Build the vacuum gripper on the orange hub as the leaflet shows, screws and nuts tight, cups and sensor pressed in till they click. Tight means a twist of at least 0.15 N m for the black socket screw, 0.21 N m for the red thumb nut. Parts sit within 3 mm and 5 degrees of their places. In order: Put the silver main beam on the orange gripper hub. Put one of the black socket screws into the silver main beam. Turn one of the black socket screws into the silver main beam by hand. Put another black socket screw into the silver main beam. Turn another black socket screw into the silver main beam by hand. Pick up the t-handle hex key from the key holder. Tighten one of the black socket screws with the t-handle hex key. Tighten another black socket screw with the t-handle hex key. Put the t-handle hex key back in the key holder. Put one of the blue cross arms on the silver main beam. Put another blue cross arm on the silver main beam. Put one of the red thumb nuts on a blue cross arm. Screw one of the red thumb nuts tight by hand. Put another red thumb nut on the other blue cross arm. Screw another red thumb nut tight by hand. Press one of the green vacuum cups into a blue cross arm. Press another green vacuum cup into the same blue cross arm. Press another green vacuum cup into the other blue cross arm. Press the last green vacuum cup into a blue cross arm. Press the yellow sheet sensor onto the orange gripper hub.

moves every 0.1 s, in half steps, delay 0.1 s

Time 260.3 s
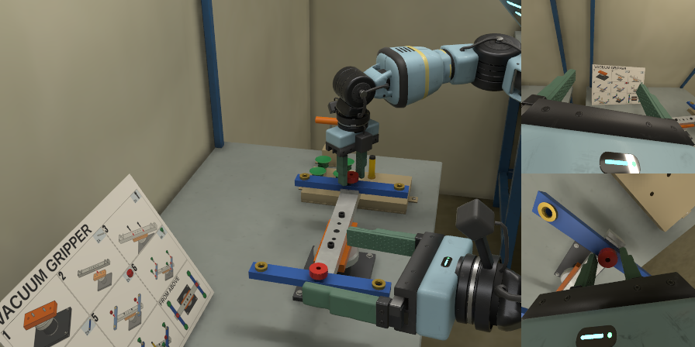C529 R544672548501600501577499564041e619613562 L512598378411507546546510588110e591636295

R500500500500398500500e498500500
R500502500500432500500
R500500500500472500500
hold
R500498500500500500460
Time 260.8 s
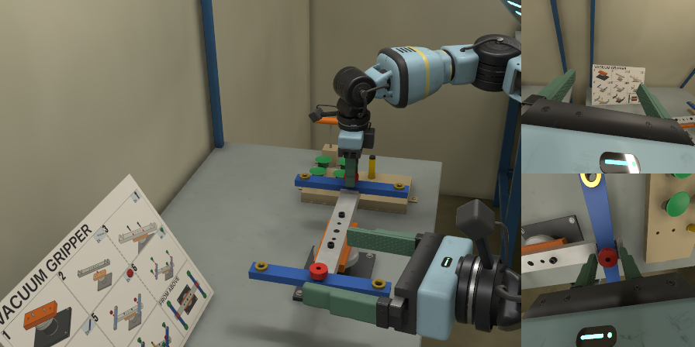C529 R544672548500600500527500596041e619613562 L512598378411507546546510588110e591636295

R500500500500502500500
R500500500
hold
R500500500500504500500
R500500500500536500500
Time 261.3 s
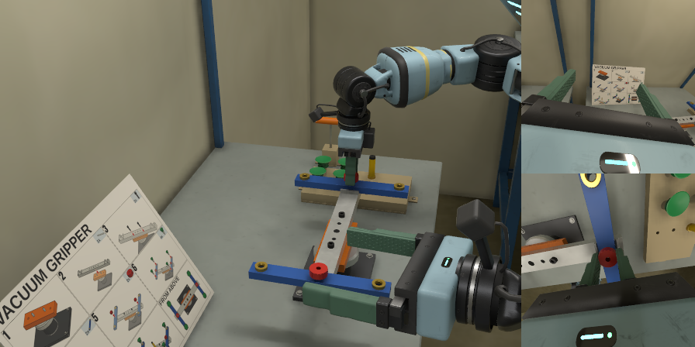C529 R544672548500600500527500596029e619613562 L512598378411507546546510588110e591636295

R500500500500576500500
R500500500500598500500
R500500500500602500500
R500500500500604500500e498490498
R500500502498604500500
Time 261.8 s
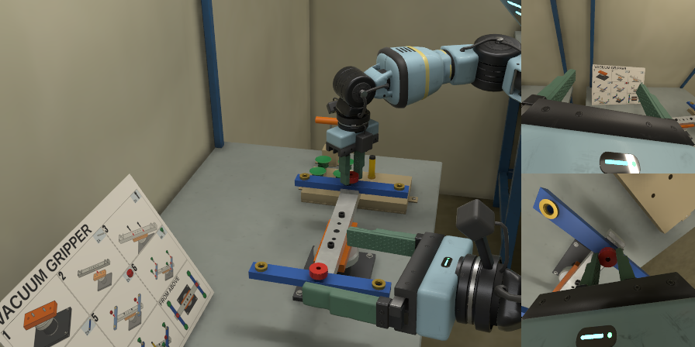C529 R544672548501600500586499551029e619613562 L512598378411507546546510588110e591636295

R500500502498604500500
R500500502498604500500
R500500500498604500500e500492500
R502500500498604500500
R502502500498606500500
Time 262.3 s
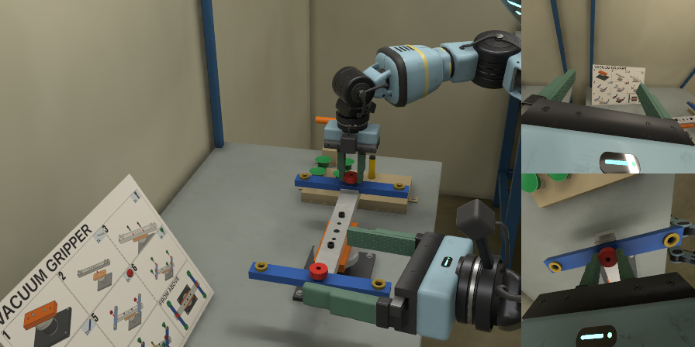C529 R543672548501600500590499457029e618611562 L512597378411507546546510588110e591636295

R502502502498606502500e502492500 Le500500500
R502502500498604502500
R502502500498604502500
R502502500498604502500
R502502500498604502500e506490500
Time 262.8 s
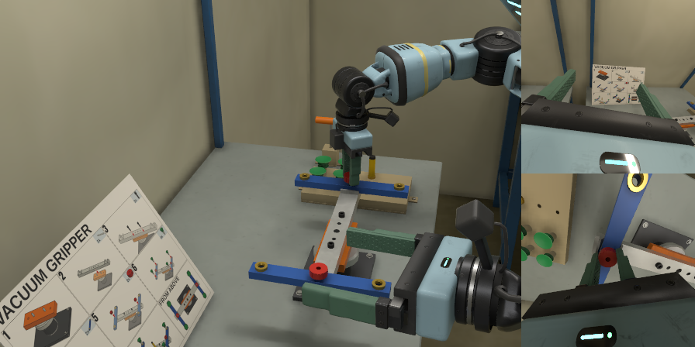C529 R543672548501600500514500401029e618609561 L512598378411507546546509588110e591636295

R502502500498604502500
R502502500498604502500
R502502500498604502500
R502502500500604502500
R502502500500604502500e502488498
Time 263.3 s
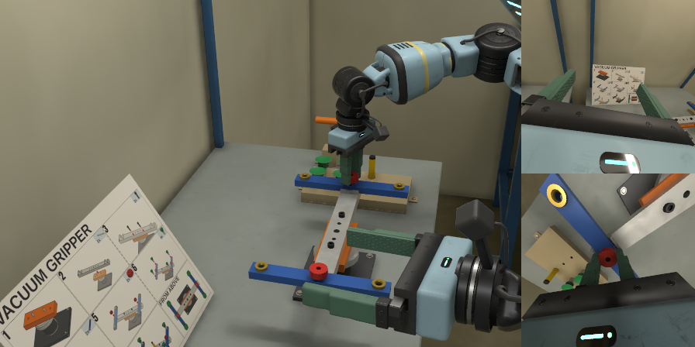C529 R543672548501600500425500433029e618607561 L512598378411507546546509588110e591636295

R502502500500604502500
R502502500500604502500
R502502500500604502500
R502502500500604502500e502484496
R502502500500604502500
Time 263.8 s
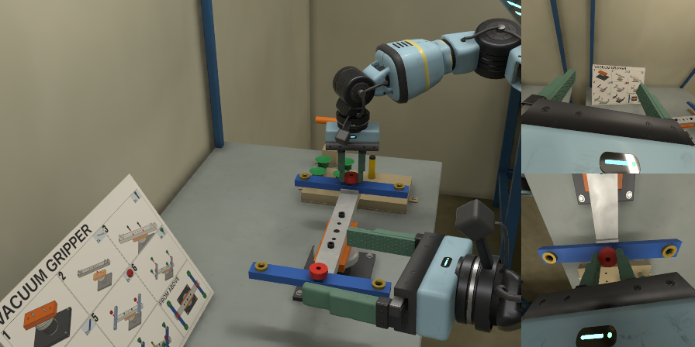C529 R543672548501600500403501525029e618605560 L512598378411507546546510588110e591636295

R502502500500604502500
R500502500500602502500
R500502500500570502500
hold
hold
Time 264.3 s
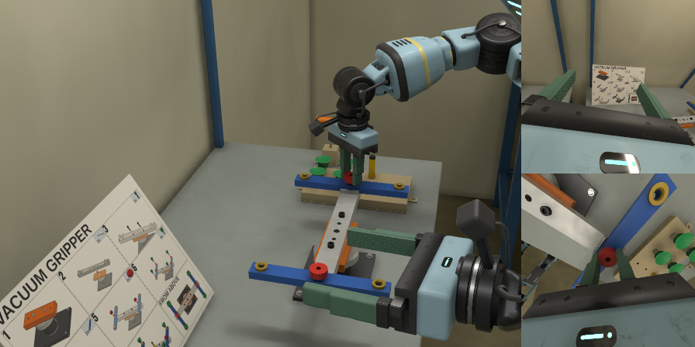C529 R544672548501600500450501587029e618602559 L512598378411507546546510588110e591636295

hold
R500502502500500502512
hold
hold
hold
R500498498502484500500
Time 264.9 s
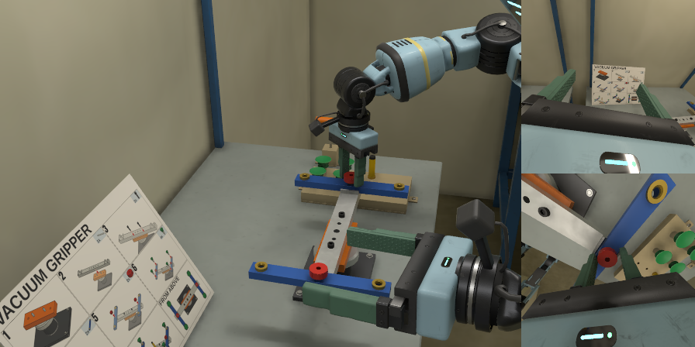C529 R544673549500600500450500587041e618602559 L512598378411507546546510588110e591636295

R500498498502444500500
R500500500500410500500
R500502502500398500500e500510504
R500500500500396500500
R500498498500396500500
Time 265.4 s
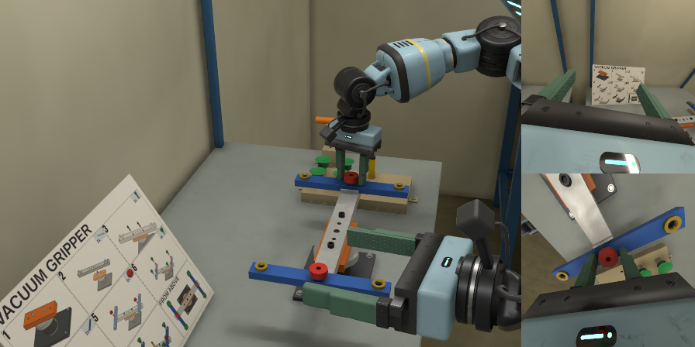C529 R544673549500600500411500546041e618604560 L512598378411507546546510588110e591636295

R500500500500396500500
R500502500500396500500e498508502
R500500500500396500500
R500500500500396500500
R500502500500396500500
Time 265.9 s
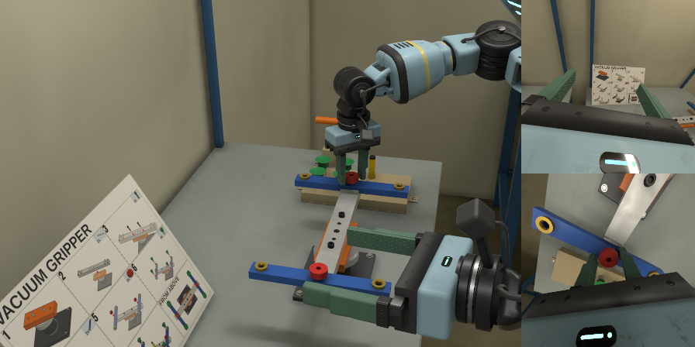C529 R544672548500600499412500452041e619606561 L512597378411507546546510588110e591636295

R500500500500396500500e500502500
R500500500500396500500
R498498498500396502500
R500500500500396500500
R500502500500396500500
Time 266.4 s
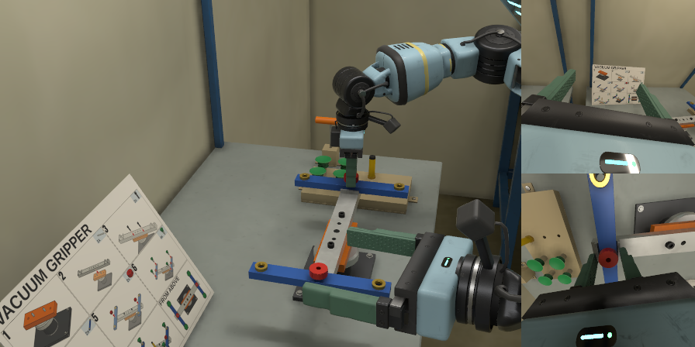C529 R544672548501600499491499400041e619609561 L512598378411507546546509588110e591636295

R500500500500396500500
R500500500500396500500e500504500
R500500500500398500500
R500500500500398500500
R500500502500396500500
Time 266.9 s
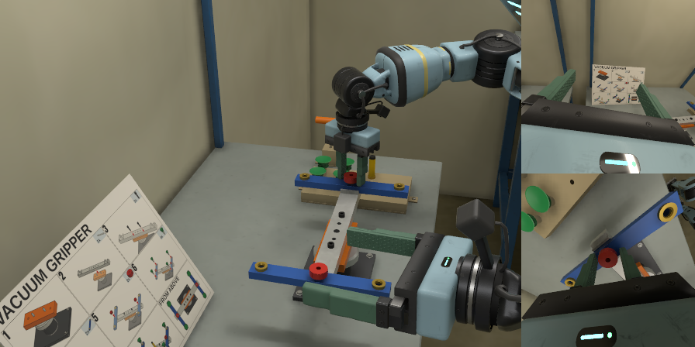C529 R544672548502600499578498437041e618611561 L512598378411507546546510588110e591636295

R500500500500396500500e502502502
R500500500500396500500
R500500500500396500500
R500500500500396500500
R500500500500396500500e504502502
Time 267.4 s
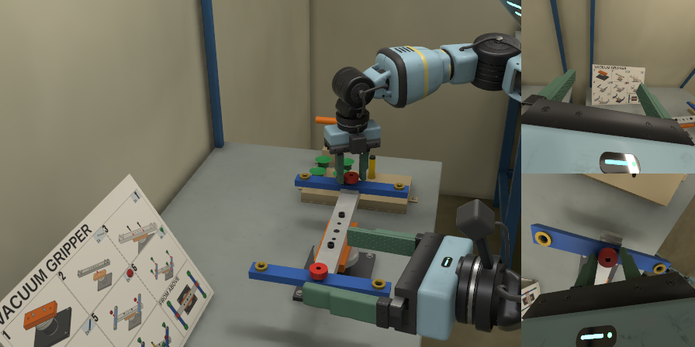C529 R544672548501600500596499529041e618613562 L512598378411507546546509588110e591636295

R500500500500396500500
R500500500500396500500
R500500500500412500500
R500502500500452500500
hold
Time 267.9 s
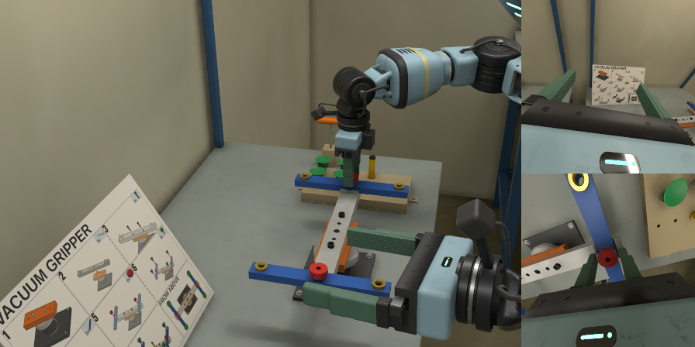C529 R544672549501600500534499594041e619614562 L512598378411507546546510588110e591636295

hold
R500500500500500500460
Re498492498
hold
hold
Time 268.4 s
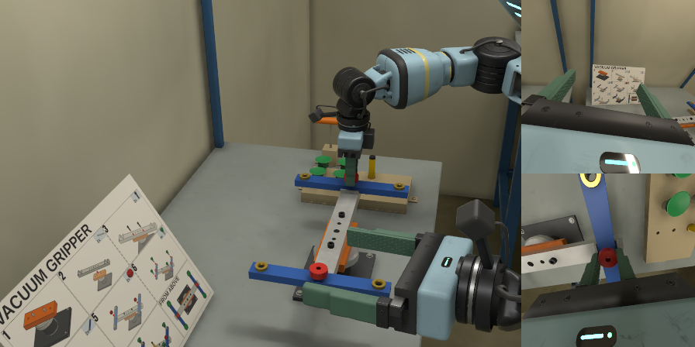C529 R544672548501600500527500596029e619614562 L512598378411507546546509588110e591636295

R500500500500504500500
R500500500500538500500
R500500500500578500500
R500500500500600500500
R500500500500606500500e498492498
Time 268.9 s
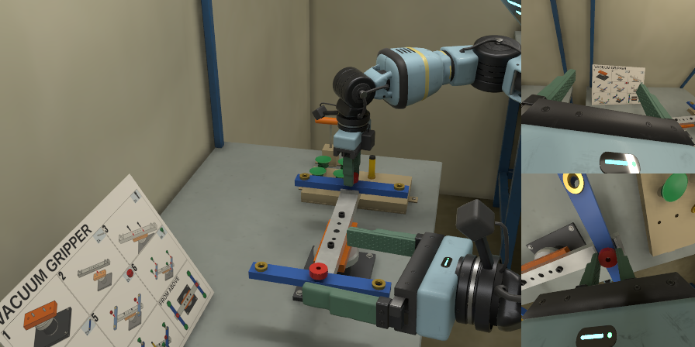C529 R544672548501600500554499584029e619614562 L512598378411507546546510588110e591636295

R500500500500606500500
R500500500500606500500
R502500500500608500500
R502500500500608500500e498488498
R502500500500606500500
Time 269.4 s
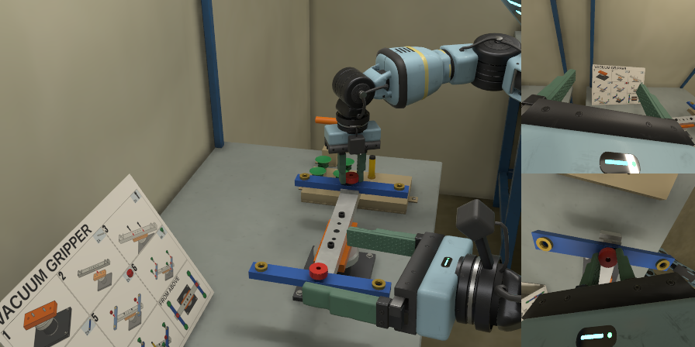C529 R544672548501600500600499500029e618612562 L512598378411507546546510588110e591636295

R502500500498606500500
R502500500498606500500
R502500500498606500500e500492498 Le500498500
R502500500498606500500
R502500500498608500500
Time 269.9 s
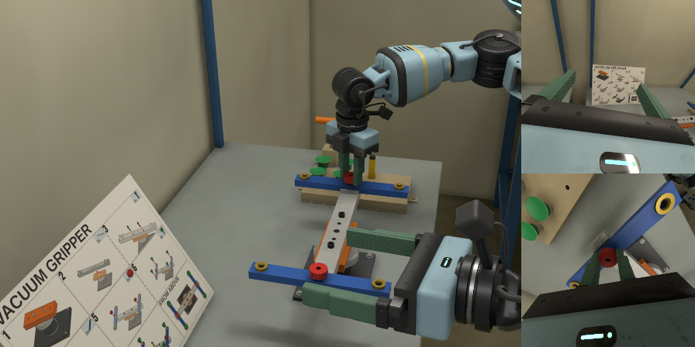C529 R543673548501600500563499422029e618610561 L512598378411507546546509588110e591636295

R502500500498608500500
R502500500498604500500e504488498
R502500500498582500500
R502500500498554502500
R502500500498540502500
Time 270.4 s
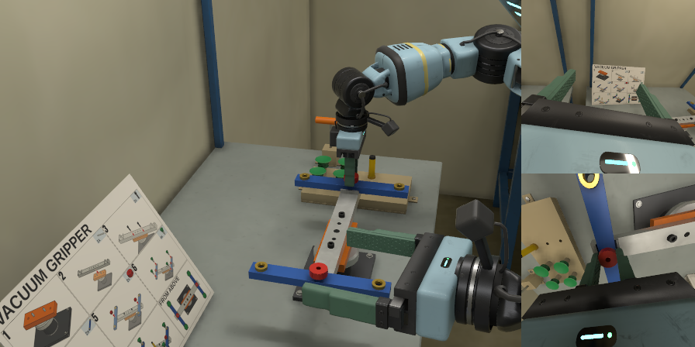C529 R543673548501600500465500406029e618608561 L512598378411507546546509588110e591636295

R502500500498536502500
R502500500498536502500
R502500500498536502500
R502500500498536502500
R502500500498536502500
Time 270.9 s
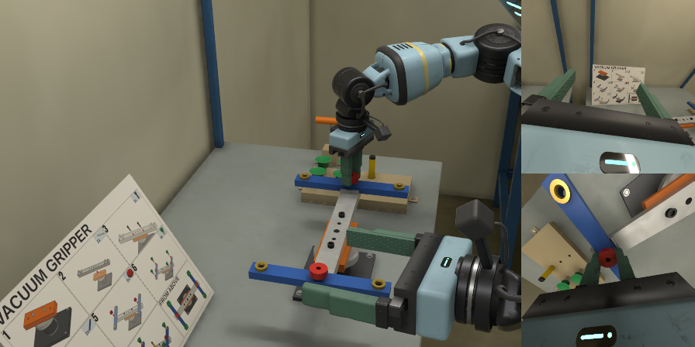C529 R543673548501600499435500424029e618607561 L512598378411507546546510588110e591636295

R502500500498528502500
R502500500500520502500
R502500500500516502500
R500500500500500500500
hold
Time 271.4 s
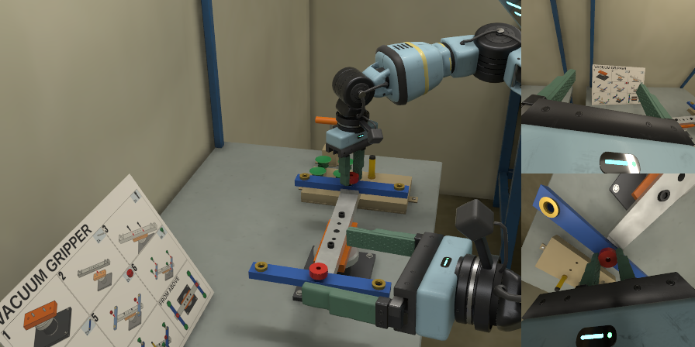C529 R543673548501600499420500440029e618607561 L512598378411507546546510588110e591636295

hold
hold
hold
R502500500500496500515
hold
hold
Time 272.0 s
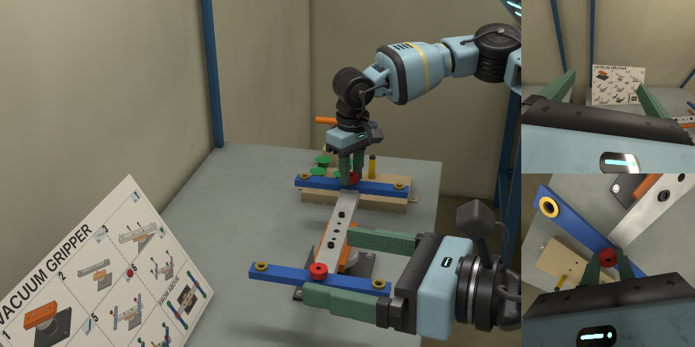C529 R543673548501600499421500439029e618607561 L512598378411507546546509588110e591636295

hold
hold
hold
R500498500
R500482500500496500500
R498460502502490502500
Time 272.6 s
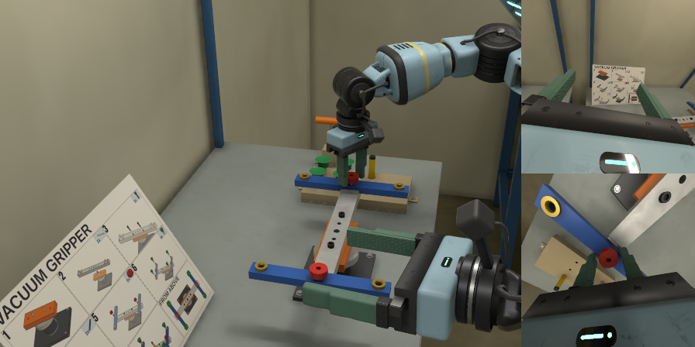C529 R544672548501600499422500438044e618607561 L512598378411507546546510588110e591636295

R497452516506464504500
R498456536512432507504
R497468552514414507500
R499482558518408505500e521496511
R499494556520406503500
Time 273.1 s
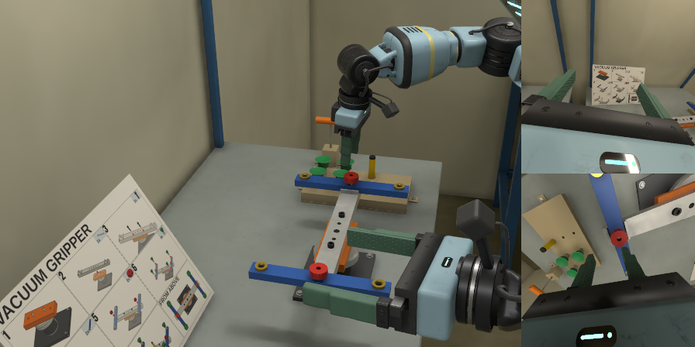C529 R543662557495600506464504407048e622605562 L512598378411507546546510588110e591636295

R497498552522404501504
R497504550524404497500
R497510550528406497500
R496514548528406495500e521506511
R498516546530408492500
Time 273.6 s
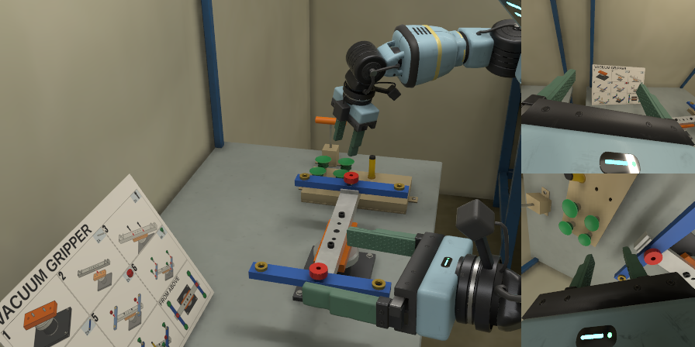C529 R543663571484597519550525417052e628607565 L512598378411507546546510588110e591636295

R498518544533410490500
R498524542535410488503
R498528538537410484500
R498532538539412482500e514508507
R498538534539414480500
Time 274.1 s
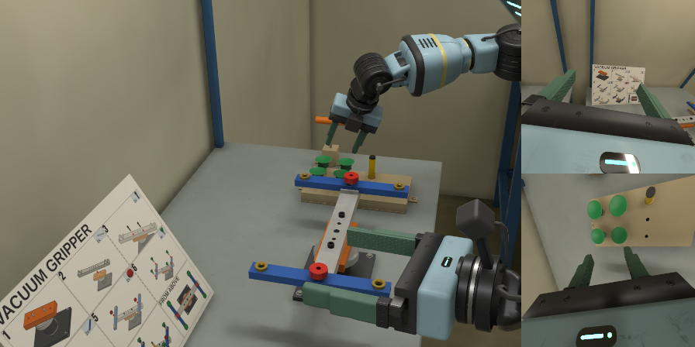C529 R542669582474592531595529493055e632610568 L512598378411507546546510588110e591636295

R498542530539416480500
R499546522537428482500
R497542516531442484500
R498532510523458487500
R500524506516474491500
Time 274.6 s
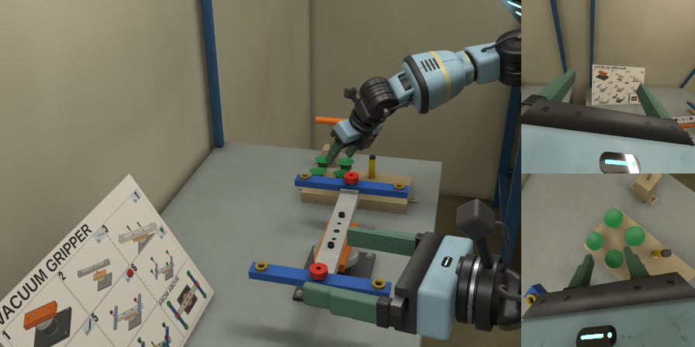C529 R541680589466586539580504560055e635614570 L512598378411507546546510588110e591636295

R500514502508486494500
R500506500
hold
hold
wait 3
R502518500500500502500
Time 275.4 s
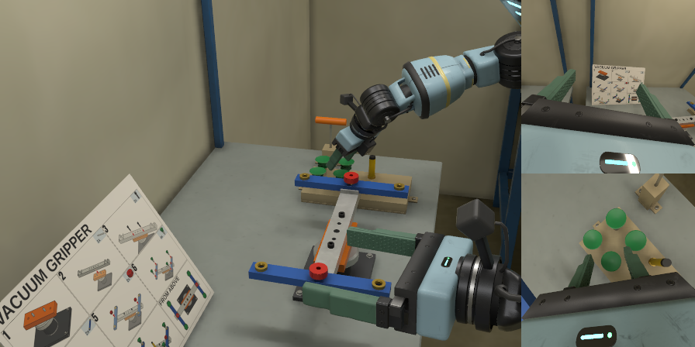C529 R541683590465585540574498567055e634615570 L512598378411507546546510588110e591636295

R502536500500502502500e496508500
R502542500500502502500e490506498
R498534500e494512500
R500528500e494514500
R502520498e500518502
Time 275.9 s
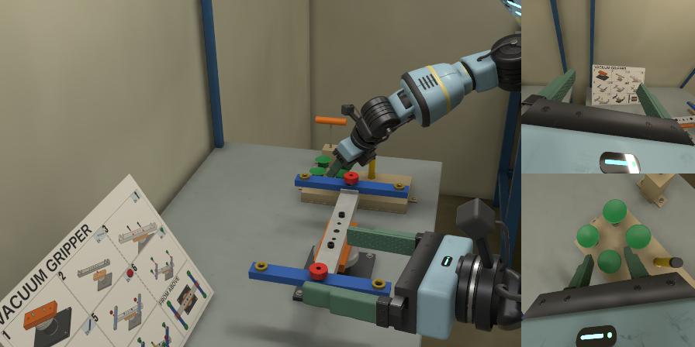C529 R541690590464584541575500567055e633617570 L512598378411507546546510588110e591636295

R498504500
hold
hold
R500498500500500500460
R500500500500500500460
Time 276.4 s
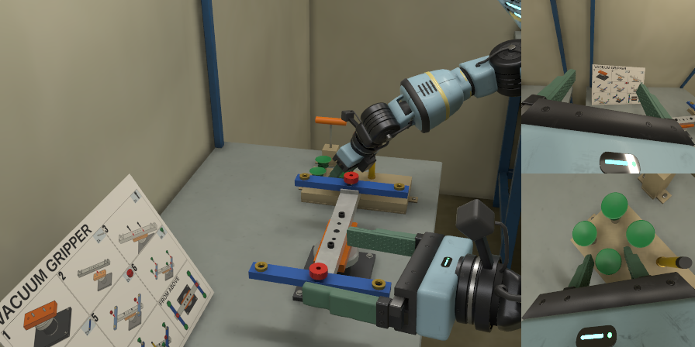C529 R542693590464584541575499567055e633619570 L512598378411507546546509588110e591636295

R500500500500500500460
R500500500500500500490
R500500500500500500490
R500500500500500500490
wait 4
R500476500e502482498
R500446498
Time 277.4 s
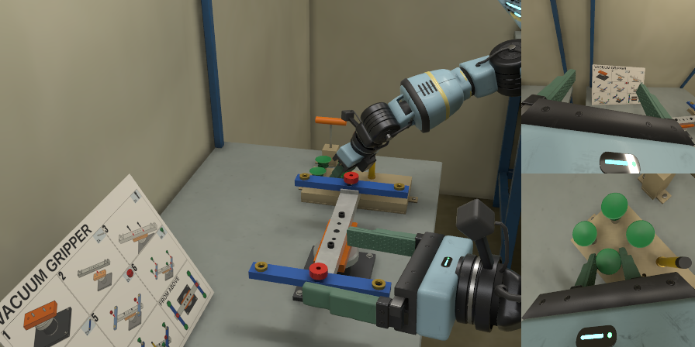C529 R542693590464584541575499567039e633619570 L512598378411507546546510588110e591636295

R497420490500494498500
R493416480498490498500
R482406465498488498500
R477412449498486498500
R467424430500484498500e475460483
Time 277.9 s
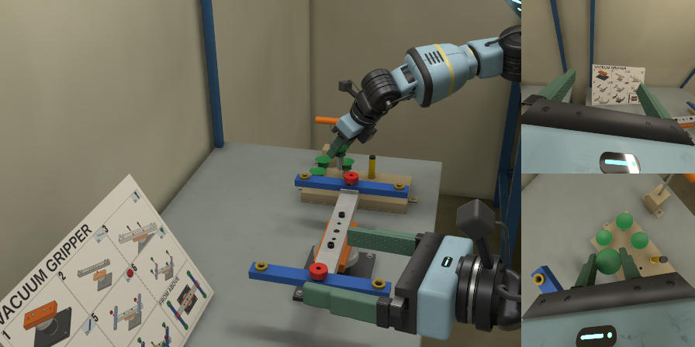C529 R539670584462585537569499572039e636611570 L512598378411507546546510588110e591635295

R464438420500484496500
R460450412498482498500
R459460408498480498500
R457470404498480498500
R455476402498480500500
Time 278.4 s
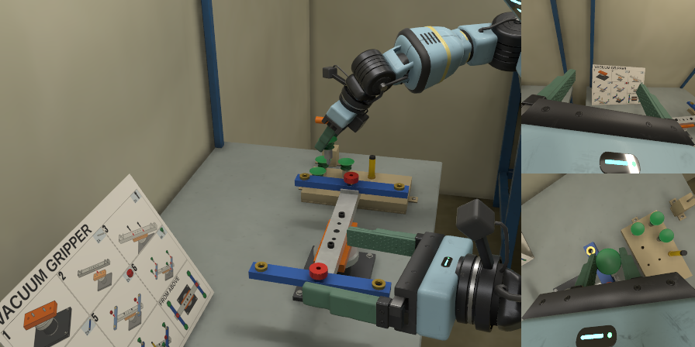C529 R529656561458586529556499583039e627603564 L512598378411507546546510588110e591635295

R455484402498480500500e450478463
R455488400498480500500e450482461
R455490400500480500500e448490459
R455496400500478500500e448496457
R453496400500478502500e446498453
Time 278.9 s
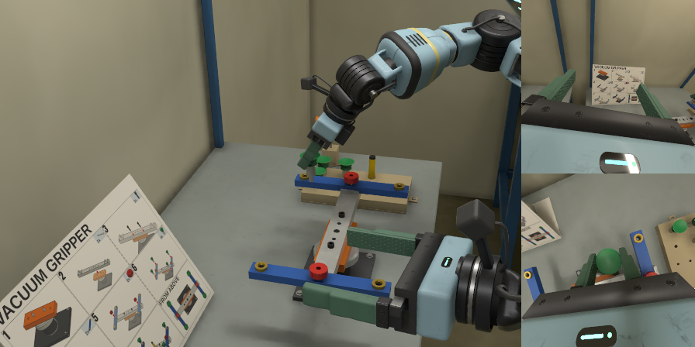C529 R516652533454587520539499592039e613599554 L512598378411507546546510588110e591635295

R455500400500480502500e450498451
R455502400500480502500
R455506402500482502500
R455508400500482504500
R455510400500482504500
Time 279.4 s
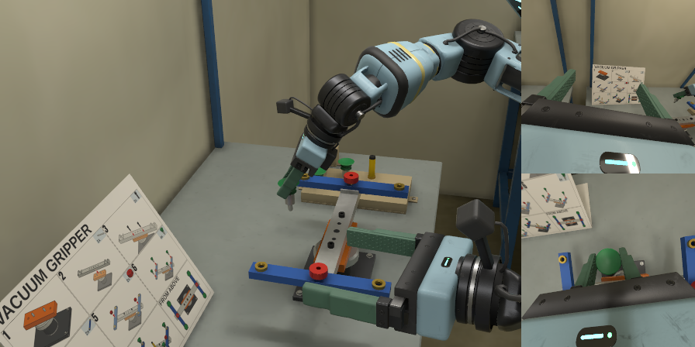C529 R503653506450586511522500598039e599599540 L512598378411507546546510588110e591635295

R455512402500484504500
R457514406500486502500
R462514418500488502500
R471514434500492504500
R480510455500494504500
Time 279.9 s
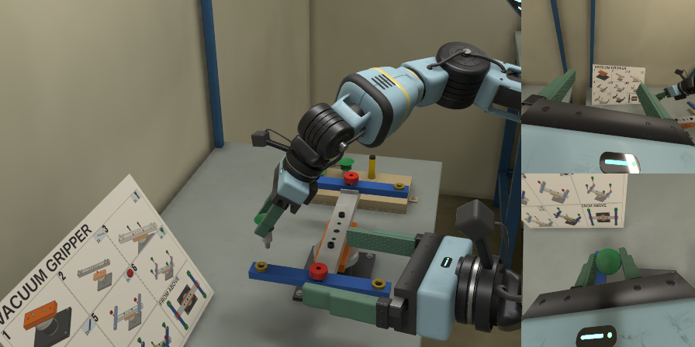C529 R492656481448585504508500600039e587604522 L512598378411507546546509588110e591635295

R487508471
R495504488500498500500
hold
hold
R500500500
